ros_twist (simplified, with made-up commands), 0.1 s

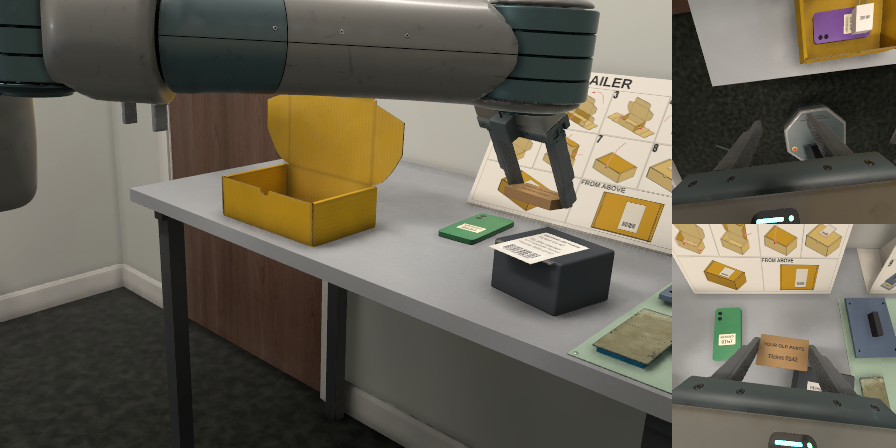R 781 -367 120, 50 -7 -86, -19 -98 -2, 88. L 463 221 182, 0 0 -100, 0 -100 0, 83. Base. Camera -205 -858 403, 70 65 -31, 69 -73 2

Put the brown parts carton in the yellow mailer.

right_twist: {linear: {x: -0.130, y: 0.207, z: 0.133}, angular: {x: -0.01, y: 0.13, z: -0.61}}
right_gripper: {position: 0.082}
left_twist: {linear: {x: 0.000, y: 0.000, z: 0.000}, angular: {x: 0.00, y: 0.00, z: 0.00}}
left_gripper: {position: 0.083}
cmd_vel: {linear: {x: 0.000, y: 0.000}, angular: {z: 0.00}}
